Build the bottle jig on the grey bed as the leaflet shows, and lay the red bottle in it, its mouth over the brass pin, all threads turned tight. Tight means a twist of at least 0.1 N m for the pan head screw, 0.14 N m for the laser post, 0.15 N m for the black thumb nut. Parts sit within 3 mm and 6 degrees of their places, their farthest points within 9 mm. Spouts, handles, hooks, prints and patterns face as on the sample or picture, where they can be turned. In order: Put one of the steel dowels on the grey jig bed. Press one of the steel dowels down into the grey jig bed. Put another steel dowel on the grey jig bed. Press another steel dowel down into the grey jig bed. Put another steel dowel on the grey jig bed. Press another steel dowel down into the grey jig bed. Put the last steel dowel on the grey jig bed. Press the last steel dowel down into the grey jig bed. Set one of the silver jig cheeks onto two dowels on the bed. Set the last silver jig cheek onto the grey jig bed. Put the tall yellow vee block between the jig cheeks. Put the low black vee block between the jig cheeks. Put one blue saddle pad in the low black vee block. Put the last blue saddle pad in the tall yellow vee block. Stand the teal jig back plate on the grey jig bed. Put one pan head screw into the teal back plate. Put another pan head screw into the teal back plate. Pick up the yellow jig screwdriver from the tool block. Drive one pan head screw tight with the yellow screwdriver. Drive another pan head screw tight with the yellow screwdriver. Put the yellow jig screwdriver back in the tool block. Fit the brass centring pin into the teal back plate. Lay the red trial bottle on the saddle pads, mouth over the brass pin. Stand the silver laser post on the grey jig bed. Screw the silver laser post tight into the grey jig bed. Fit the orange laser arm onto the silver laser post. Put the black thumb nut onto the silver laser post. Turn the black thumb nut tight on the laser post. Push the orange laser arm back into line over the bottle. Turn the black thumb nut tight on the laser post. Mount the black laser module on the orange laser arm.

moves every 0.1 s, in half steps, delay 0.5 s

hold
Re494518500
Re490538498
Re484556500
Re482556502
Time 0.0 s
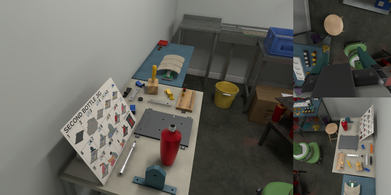C535 R627616340500600500493500600094e703572310

Re488544502
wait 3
B502500498
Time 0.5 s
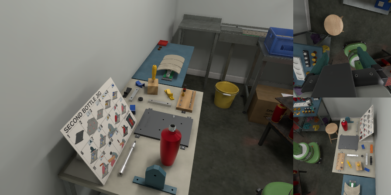C535 R627616340500600500493500600094e701578309

B507499492
B514498483
B521497475
B527496469
B531496464
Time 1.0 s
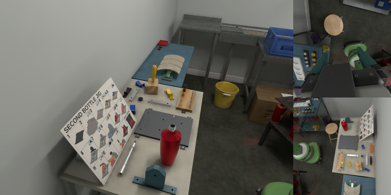C535 R627616340500600500493500600094e699584310

B535495459
B537494455
B538494454
B538494455
B537494457
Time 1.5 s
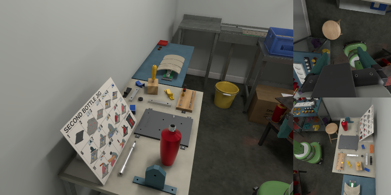C535 R611616355500600500502500600094e683584316

B534495460
B529496465
B523497472
R502498500 B518498479
B511498487
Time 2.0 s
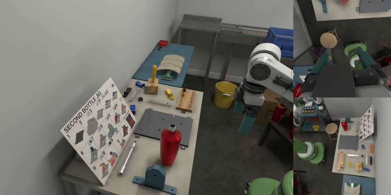C535 R584616386500600500519500598094e649584336

hold
hold
hold
hold
hold
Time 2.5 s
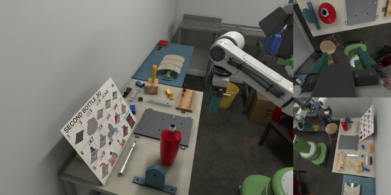C535 R569616409500600500529500596094e626584353

R500502504500500500460
R503516526500500500460e492482502
R505534554500500500460e478476505
R508548574e458502517
R508556586500500500460
R510558592500500500460
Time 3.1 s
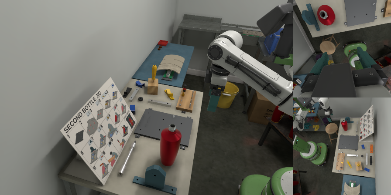C535 R569616409500600500530500595094e625584355

R510560594502500500460e431530540
R508560594502500500460e431518540
R508558592500500500466e427508546
R510558592e427516552
R510558592e428530562
